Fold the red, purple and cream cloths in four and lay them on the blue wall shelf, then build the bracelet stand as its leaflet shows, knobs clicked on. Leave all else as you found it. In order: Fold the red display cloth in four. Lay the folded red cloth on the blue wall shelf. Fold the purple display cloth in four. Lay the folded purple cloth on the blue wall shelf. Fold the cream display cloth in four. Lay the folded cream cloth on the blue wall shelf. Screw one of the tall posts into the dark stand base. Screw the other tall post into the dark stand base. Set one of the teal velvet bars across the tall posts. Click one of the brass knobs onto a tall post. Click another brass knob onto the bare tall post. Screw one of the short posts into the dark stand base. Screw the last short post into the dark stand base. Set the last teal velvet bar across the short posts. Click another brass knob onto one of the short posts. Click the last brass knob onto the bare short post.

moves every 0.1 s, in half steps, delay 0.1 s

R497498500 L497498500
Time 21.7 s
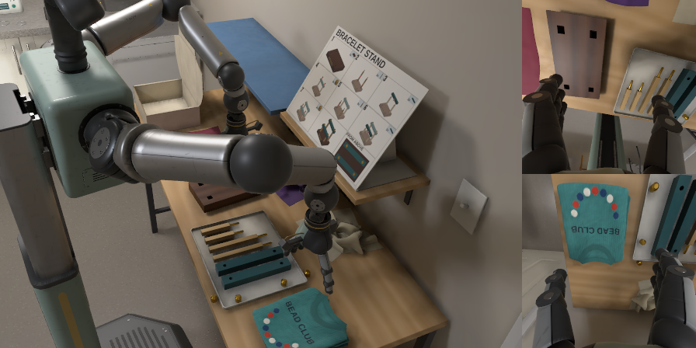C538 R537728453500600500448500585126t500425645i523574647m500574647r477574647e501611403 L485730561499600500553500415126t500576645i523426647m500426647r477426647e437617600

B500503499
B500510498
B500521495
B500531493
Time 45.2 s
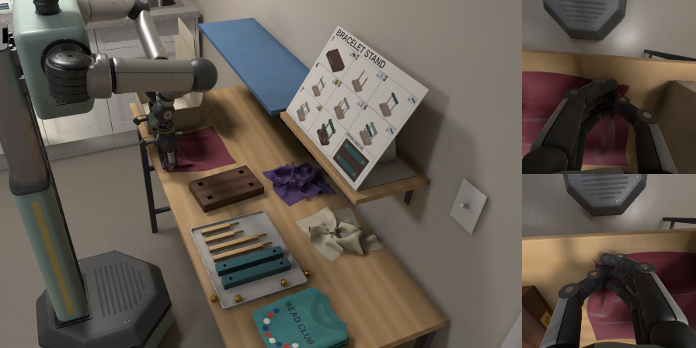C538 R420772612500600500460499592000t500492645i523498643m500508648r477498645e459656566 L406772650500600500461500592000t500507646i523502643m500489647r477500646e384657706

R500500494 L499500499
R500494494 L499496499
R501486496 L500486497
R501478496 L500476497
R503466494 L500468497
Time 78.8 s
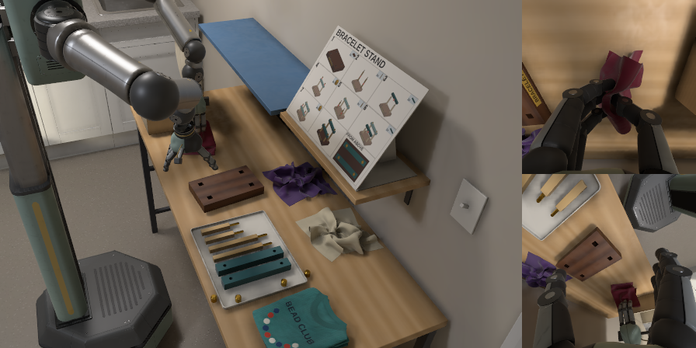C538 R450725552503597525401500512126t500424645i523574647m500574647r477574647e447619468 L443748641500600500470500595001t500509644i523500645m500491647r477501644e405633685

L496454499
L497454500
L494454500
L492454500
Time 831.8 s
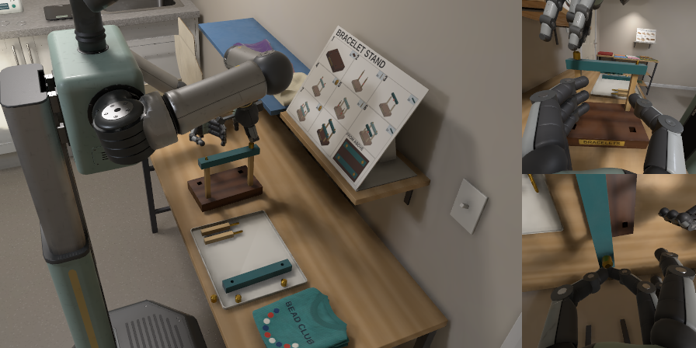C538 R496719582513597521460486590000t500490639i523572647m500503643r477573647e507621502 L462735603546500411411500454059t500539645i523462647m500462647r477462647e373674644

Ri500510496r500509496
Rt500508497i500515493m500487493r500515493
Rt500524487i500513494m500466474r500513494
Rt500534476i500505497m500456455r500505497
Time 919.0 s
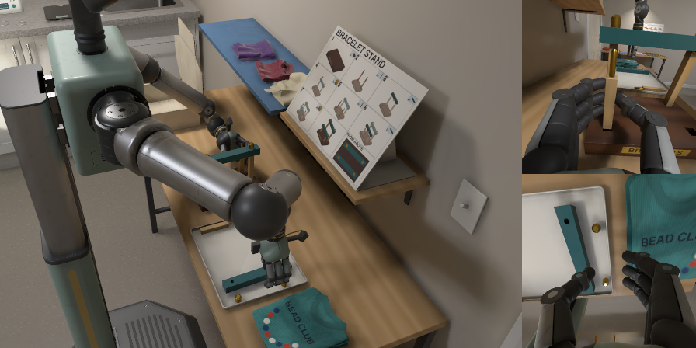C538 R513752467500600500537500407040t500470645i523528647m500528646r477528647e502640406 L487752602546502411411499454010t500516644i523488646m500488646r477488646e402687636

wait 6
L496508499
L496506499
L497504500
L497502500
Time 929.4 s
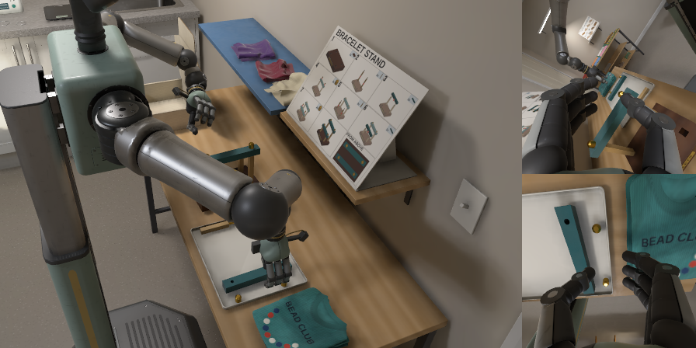C538 R513752468500600500537500407040t500470645i523528647m500528646r477528647e502640406 L454708583514518403447585509034t500527645i523475646m500475646r477475646e373654651

L504480476512520470500
L505480474512520470500
L506482473512520470500
L506486473512520470500
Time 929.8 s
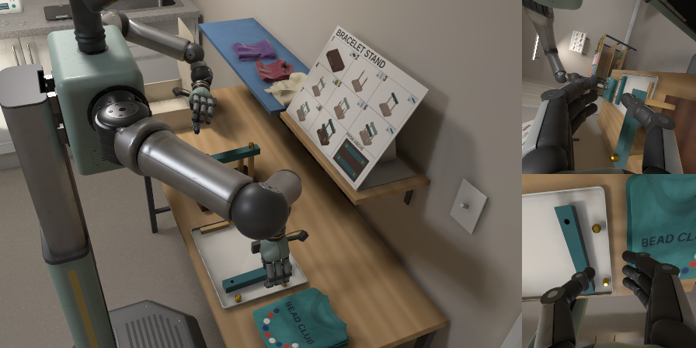C538 R513752468500600500537500407040t500470645i523528647m500528646r477528647e502639406 L455704578505525403470593522034t500527645i523475646m500475646r477475646e378654652

L506488476512520470500
L505488474510520471500e538496503
L508488474510522471500
L508492474510522471500
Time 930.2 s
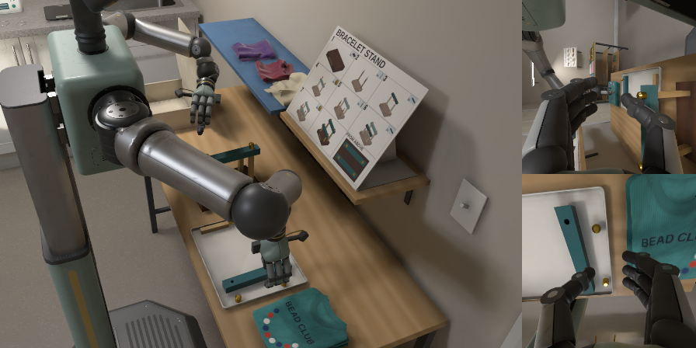C538 R513752468500600500537500407040t500470645i523528647m500528646r477528647e502639406 L457702573496533406495594533034t500527645i523475646m500475646r477475646e385654652

L509494473510522471500
L509496473509522473500
L510498471509522473500
L510500471509522473500
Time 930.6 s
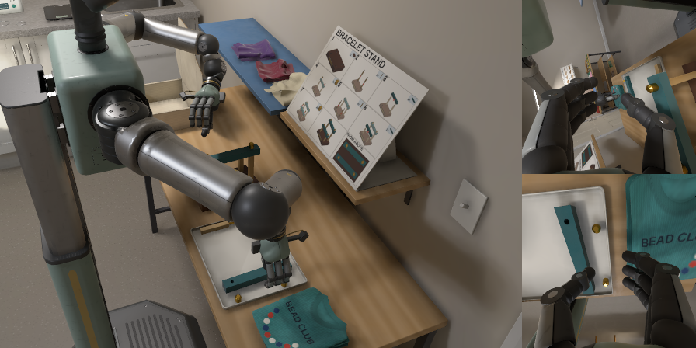C538 R513752467500600500537500407040t500470645i523528647m500528646r477528647e502639406 L459701567489541410521590538034t500527645i523475646m500475646r477475646e393654652

L510502471509524473500
L512502470508524471500
L510504469509524473500
L512506467509524473500
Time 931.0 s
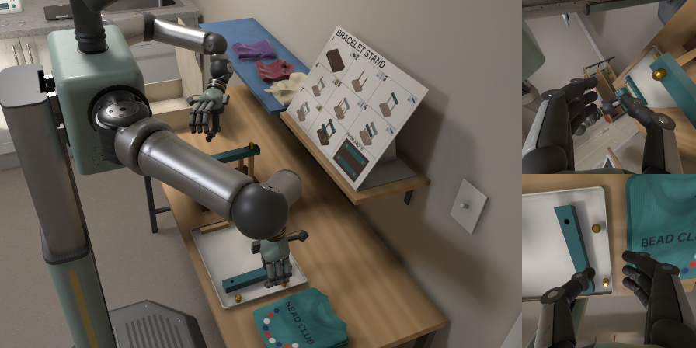C538 R513752467500600500537500407040t500470645i523528647m500528646r477528647e502639406 L462701561483550415546580538034t500527645i523475646m500475646r477475646e404654650

L512506467509524473500
L512508467508524474500
L512508464508526474500
L512510467508526474500
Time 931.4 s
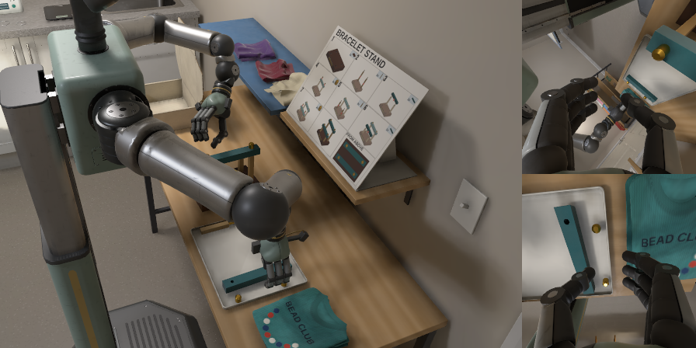C538 R513752467500600500537500407040t500470645i523528647m500528646r477528647e502639406 L465703554479559422567567532034t500527645i523475646m500475646r477475646e415654647

L510510469509526473500
L509512473509526476500e550484479
L508512474509526476500
L508512474509528476500
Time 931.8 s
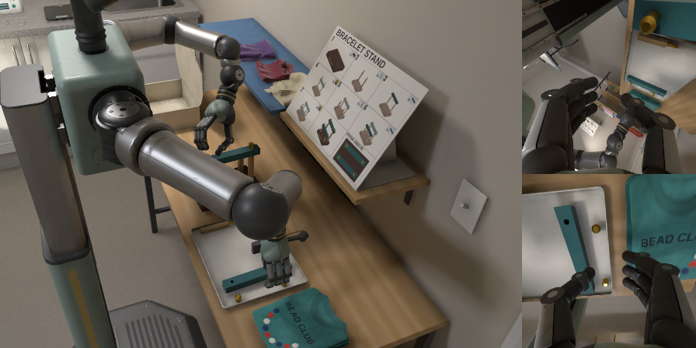C538 R513752467500600500537500407040t500470645i523528647m500528646r477528647e502639406 L467706548476568431584551521034t500527645i523475646m500475646r477475646e426652643

L506512476508528477500
L506512479508528477500
L504516481508528477500
L504518484508528477500e540480475
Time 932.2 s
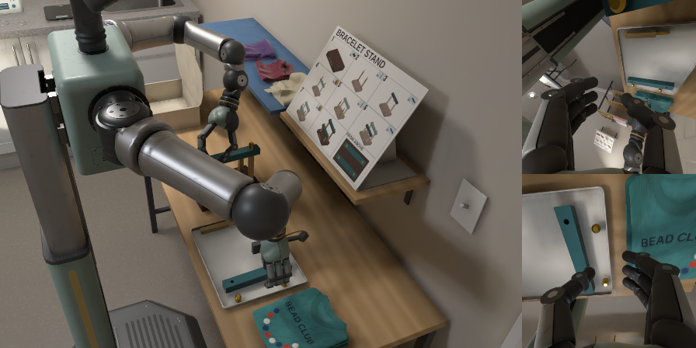C538 R513752467500600500537500407040t500470645i523528647m500528646r477528647e502639406 L470709542475576440594534504034t500527645i523475646m500475646r477475646e435650638

L502520486509528478500e540466475
L502522486509530478500e540468472
L502524486509530478500
L502528489509530478500
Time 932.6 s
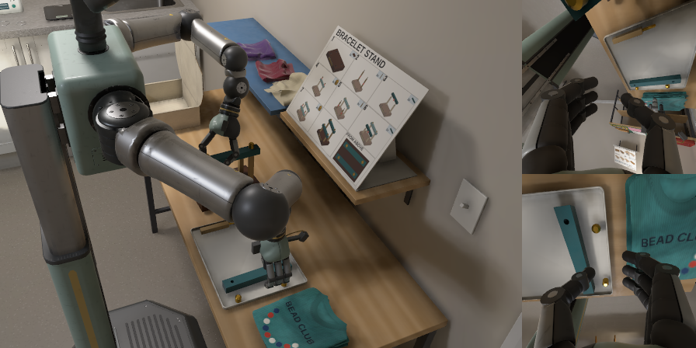C538 R513752467500600500537500407040t500470645i523528647m500528646r477528647e502639406 L471714539476584451597519485034t500527645i523475646m500475646r477475646e443644632

L501530490509530478500
L501532490509530481500
L500536489511530483500
L501540487511530483500
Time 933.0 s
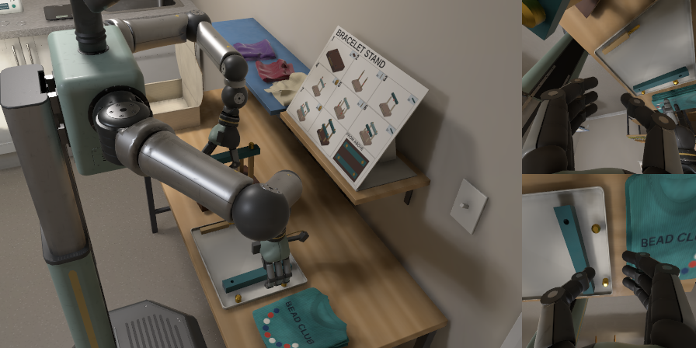C538 R513752467500600500537500407040t500470645i523528647m500528646r477528647e502639406 L472721537479590462593507464034t500527645i523475646m500475646r477475646e450643626

L501542490511532483500
L501546490511532483500
L500546492511532483500
L498548493511532483500
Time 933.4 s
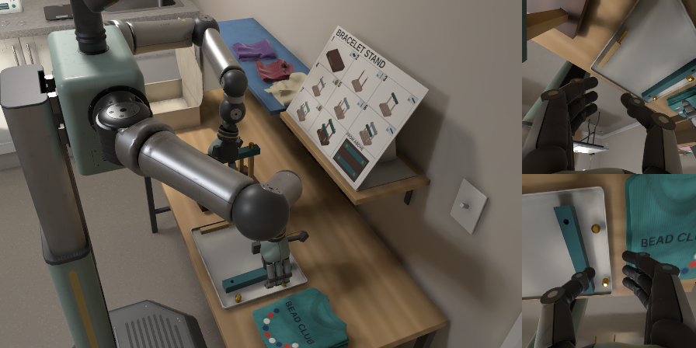C538 R513752467500600500537500407040t500470645i523528647m500528646r477528647e502639406 L473731535483595475582500443034t500527645i523475646m500475646r477475646e457644617

L500550494511532483500
L498552493511530486500
L498554493512532487500
L498554496514532485500
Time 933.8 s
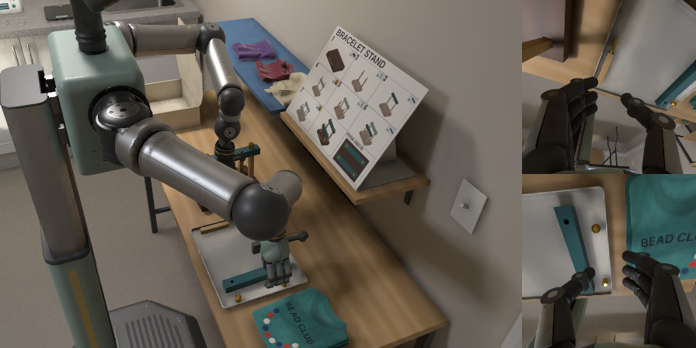C538 R513752467500600500537500407040t500470645i523528647m500528646r477528647e502639406 L474742533489598486566496425034t500527645i523475646m500475646r477475646e462647609

L497554497512530487500
L497548497511526488500
L497536497508520491500
L499524499505514491500
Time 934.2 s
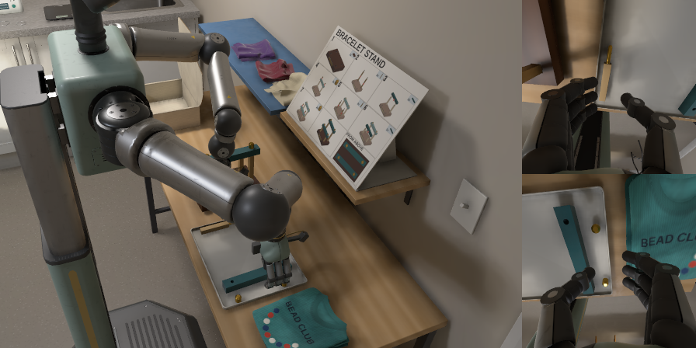C538 R513752467500600500537500407040t500470645i523528647m500528646r477528647e502639406 L474754533496600497547499412034t500527645i523475646m500475646r477475646e466651600

L497514500503508494500
L496506502501504499500
hold
hold
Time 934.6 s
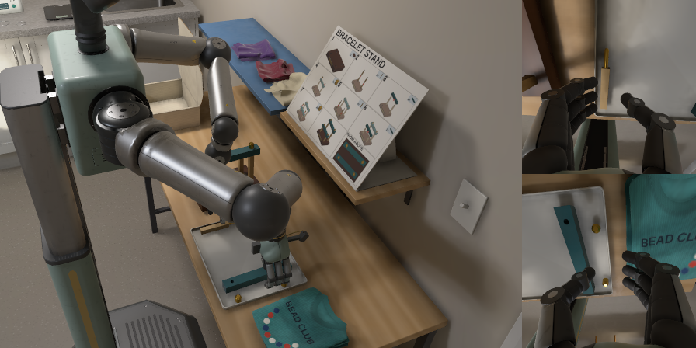C538 R513752467500600500537500407040t500470645i523528647m500528646r477528647e502639406 L474758532500600500540500408034t500527645i523475646m500475646r477475646e466653597

hold
L497500500
hold
L497504500
L499506501
L497508500
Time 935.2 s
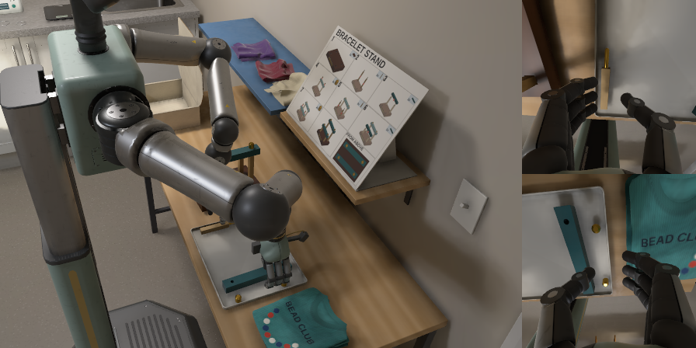C538 R513752467500600500537500407040t500470645i523528647m500528646r477528647e502639406 L474759532499600500540500408034t500527645i523475646m500475646r477475646e467653596

L497510500
L497512500
L497512500
L496512499
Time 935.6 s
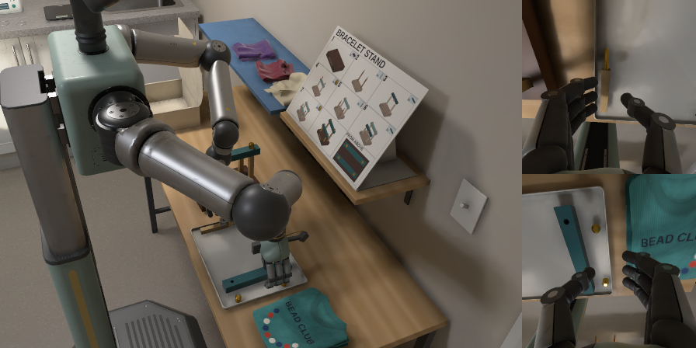C538 R513752467500600500537500407040t500470645i523528647m500528646r477528647e502639406 L474761532499600500540500408034t500527645i523475646m500475646r477475646e466655596

L496512499
L497512500
L497512500
L497510500
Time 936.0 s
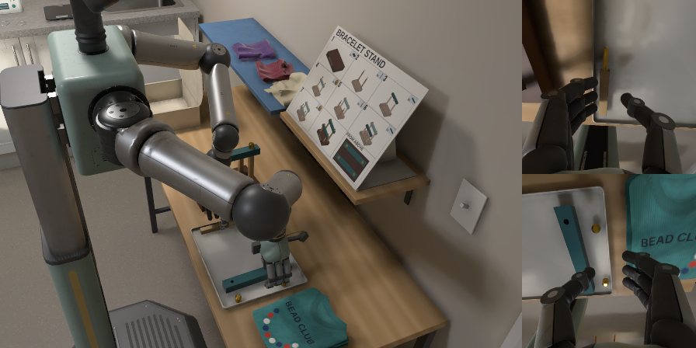C538 R513752467500600500537500407040t500470645i523528647m500528646r477528647e502639406 L474764532499600500540500408034t500527645i523475646m500475646r477475646e466657595

L497510500
L499512501
L497512500
L497510497
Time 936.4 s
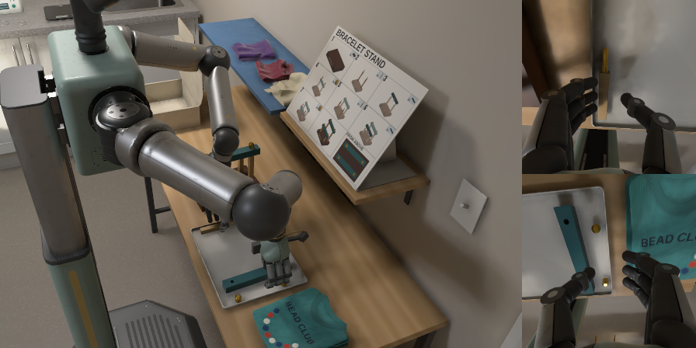C538 R513752467500600500537500407040t500470645i523528647m500528646r477528647e502639406 L474767532499600500540500408034t500527645i523475646m500475646r477475646e466658595

L498508496
L501504496
L501500496
L500500494
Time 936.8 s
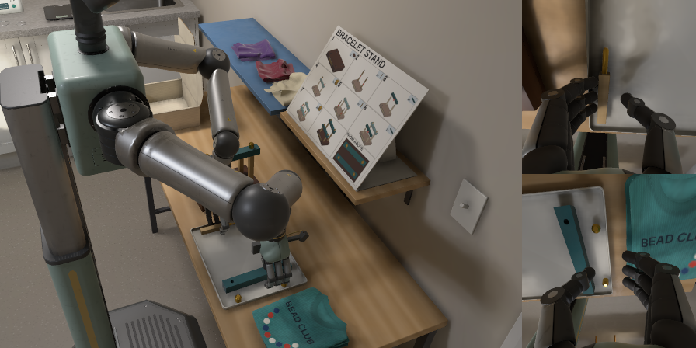C538 R513752467500600500537500407040t500470645i523528647m500528646r477528647e502639406 L474769531499600500540500408034t500527645i523475646m500475646r477475646e466660593

hold
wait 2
L499500501
hold
L499504499
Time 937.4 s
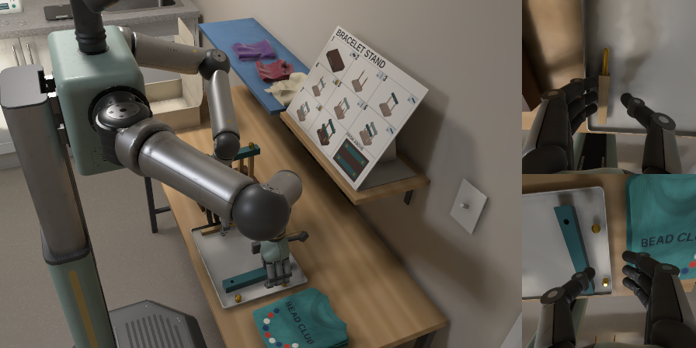C538 R513752467500600500537500407040t500470645i523528647m500528646r477528647e502639406 L474769530500600500540500408034t500527645i523475646m500475646r477475646e466660593

L499506499
L500506500
L500506500
L500504500
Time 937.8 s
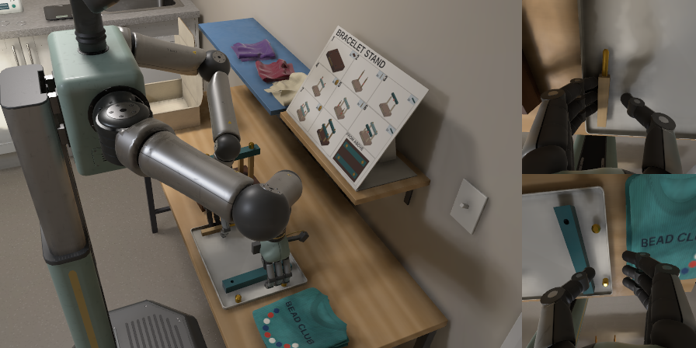C538 R513752467500600500537500407040t500470645i523528647m500528646r477528647e502639406 L475771530500600500540500408034t500527645i523475646m500475646r477475646e466661592

L499502499
hold
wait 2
Lt500497500i500503500m500503500r500503500
Lt500496500i500505500m500504500r500504500
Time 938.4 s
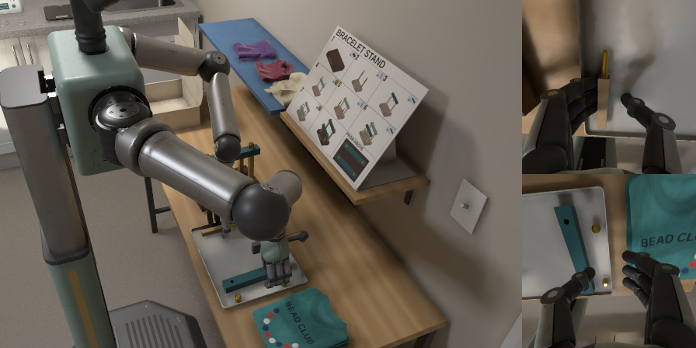C538 R513752467500600500537500407040t500470645i523528647m500528646r477528647e502639406 L475771530500600500540500408034t500527645i523475646m500475646r477475646e466661591

Lm500504500
Lt500496500i500504500m500504500r500504500
Lt500496500i500504500m500504500r500504500
Lt500496500i500504500m500504500r500504500
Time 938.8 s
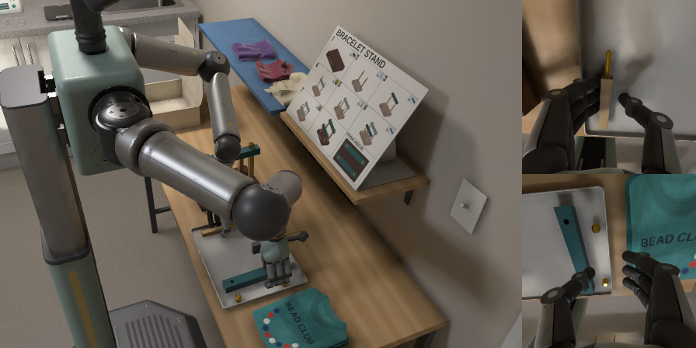C538 R513752467500600500537500407040t500470645i523528647m500528646r477528647e502639406 L475771530500600500540500408026t500523644i523480646m500479646r477479646e466661591

Lt500496500i500504500m500504500r500504500
Lt500496500i500504500m500504500r500504500
Lt500496500i500504500m500504500r500504500
Lt500496500i500504500m500504500r500504500
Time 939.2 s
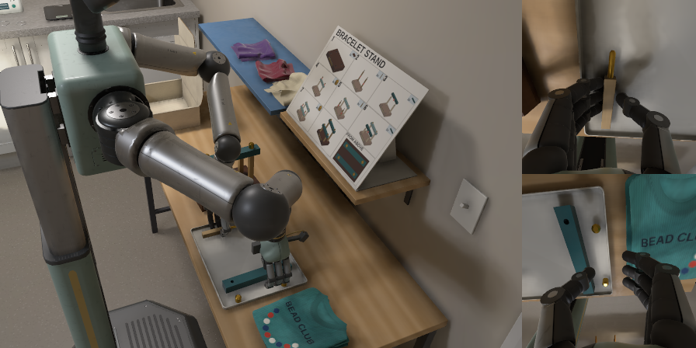C538 R513752467500600500537500407040t500470645i523528647m500528646r477528647e502639406 L475771530500600500540500408018t500519644i523484646m500484646r477484646e466661592

Lt500496500i500504500m500504500r500504500
Lt500501500i500502500m500502500r500501500
Lt500491496i500504498m500504498r500504498
Lt500482491i500509496m500509496r500509496
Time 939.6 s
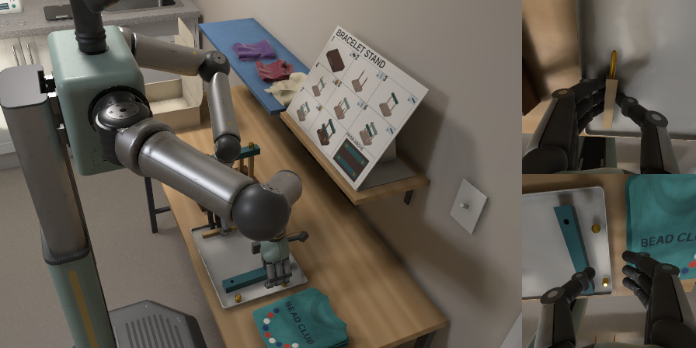C538 R513752467500600500537500407040t500470645i523528647m500528646r477528647e502639406 L475771530500600500540500408014t500518645i523487647m500487647r477486647e466661592

Lt500474487i500512495m500512495r500512495
Lt500476488r500512495
Lt500477489i500512495m500512495
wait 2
L499496501
L499492501
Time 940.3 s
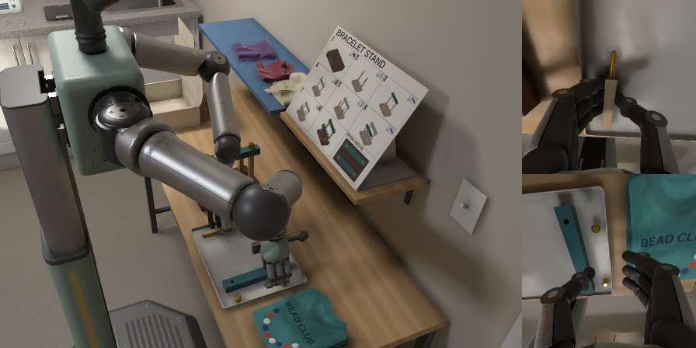C538 R513752467500600500537500407040t500470645i523528647m500528646r477528647e502639406 L475771530500600500540500408010t500515644i523487646m500487646r477487646e466661592

L499486501
L496482502
L496476502
L499472501e507474501
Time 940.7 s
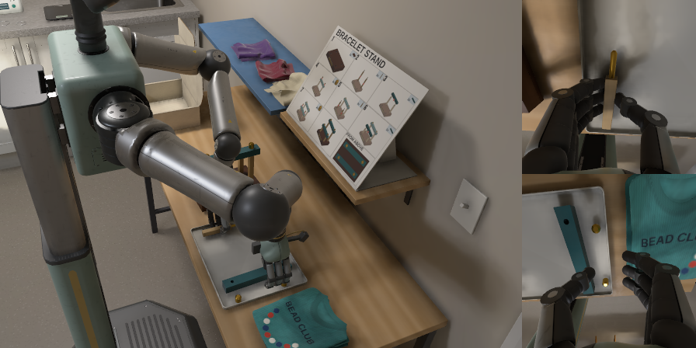C538 R513752467500600500537500407040t500470645i523528647m500528646r477528647e502639406 L475769530500600500540500408010t500515644i523487646m500487646r477487646e466660592

L500472500e506478500
L497478500
L497484500
L497490503
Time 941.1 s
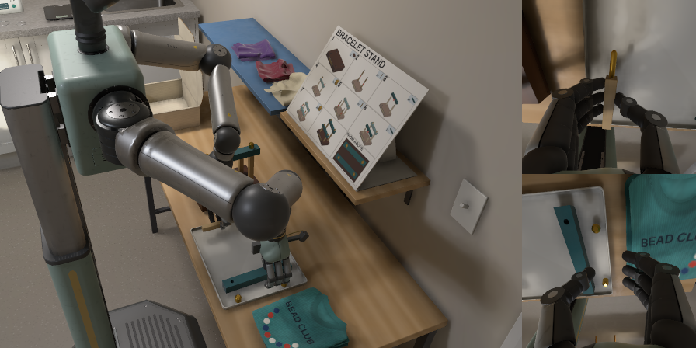C538 R513752467500600500537500407040t500470645i523528647m500528646r477528647e502639406 L475764530500600500540500408010t500515644i523487646m500487646r477487646e467656593

hold
hold
hold
L497494500499498501500
L497486500497494503500
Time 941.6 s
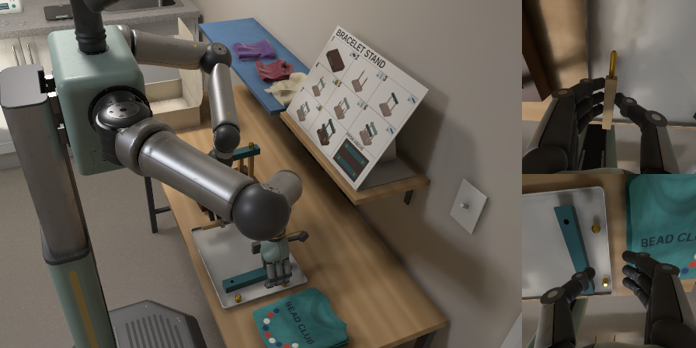C538 R513752467500600500537500407040t500470645i523528647m500528646r477528647e503639406 L475762530500600500540500408010t500515644i523487646m500487646r477487646e467655593

L499476501496488504500
L499468501493482507500
L497456503490474510500
L499448504488468513500
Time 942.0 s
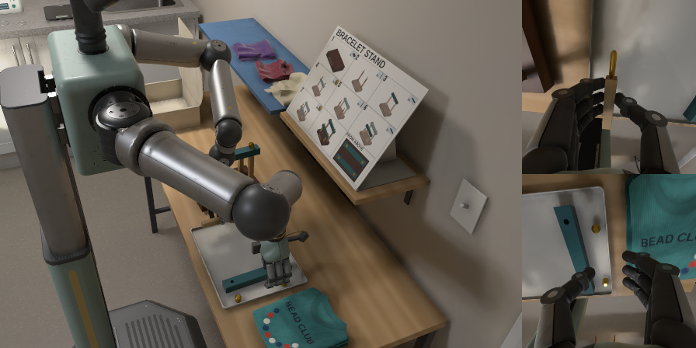C538 R513752467500600500537500407040t500470645i523528647m500528646r477528647e503639406 L475758530496600497548499412010t500515644i523487646m500487646r477487646e466654596

L499446504488468513500
L497446503488468516500
L497448503488466516500
L497450503489468514500
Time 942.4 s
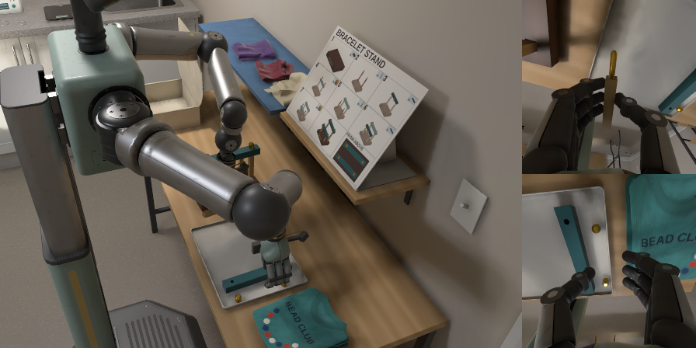C538 R513752467500600500537500407040t500470645i523528647m500528646r477528647e502639406 L475747530488598486568498427010t500515644i523487646m500487646r477487646e463650605

L497450503489468517500
L497452503491468519500
L497454503491468519500
L496454504489468517500
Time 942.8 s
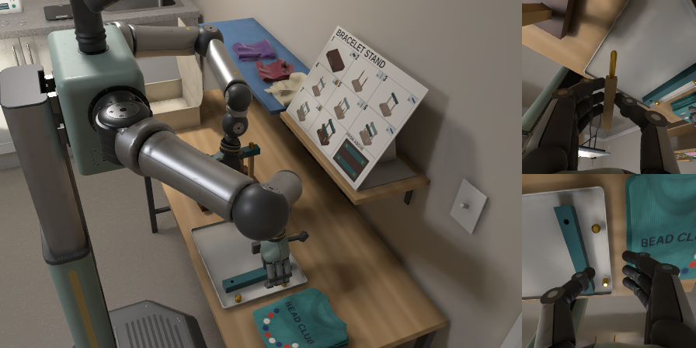C538 R513752467500600500537500407040t500470645i523528647m500528646r477528647e502639406 L475736530481595474584502446010t500515644i523487646m500487646r477487646e459649613

L497456506489468517500
L496458507491468519500
L496460507492468520500
L496462507491468522500
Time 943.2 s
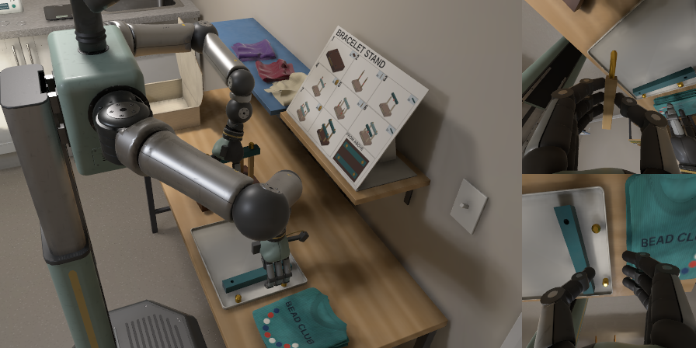C538 R513752467500600500537500407040t500470645i523528647m500528646r477528647e502639406 L474726531476590462594511467010t500515644i523487646m500487646r477487646e454649620

L495464509491470522500
L495464511491470522500
L493464513492470520500
L492464514492470523500
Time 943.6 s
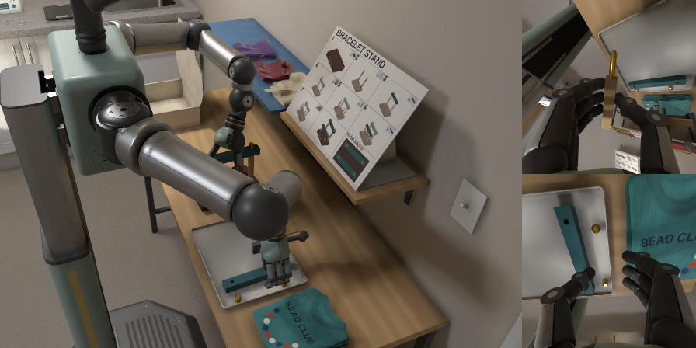C538 R513752467500600500537500407040t500470645i523528647m500528646r477528647e502639406 L474718532473583451596525488010t500515644i523487646m500487646r477487646e449650626

L489464517492470523500t500478490i500513495m500513495r500513495
L489464523492470523500e463500534
L487464526492470523500
L485466530492470526500
